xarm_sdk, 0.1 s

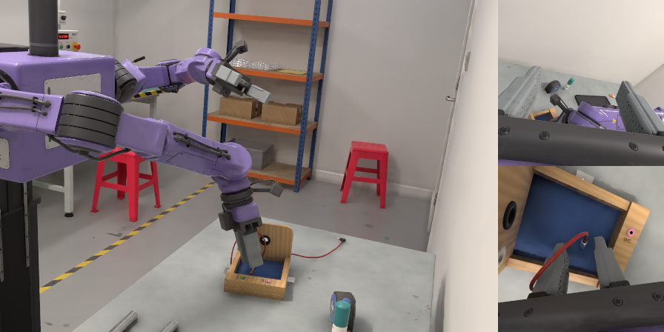R 572 6 47, 33 -4 -94, 63 -74 25, 34. L 484 173 386, 81 -57 -13, -48 -77 42, 94. Camera 858 -973 540, -29 92 -27, 94 32 8
right.set_servo_cartesian([572.4, 5.8, 46.7, 165.0, -12.6, 43.9])
right.set_gripper_position(310)
left.set_servo_cartesian([484.1, 173.1, 386.1, 106.6, -63.9, 39.6])
left.set_gripper_position(850)

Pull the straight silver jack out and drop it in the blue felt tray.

right.set_servo_cartesian([568.7, 5.9, 56.0, 165.1, -12.6, 43.8])
left.set_servo_cartesian([484.0, 173.1, 386.3, 106.6, -63.9, 39.7])
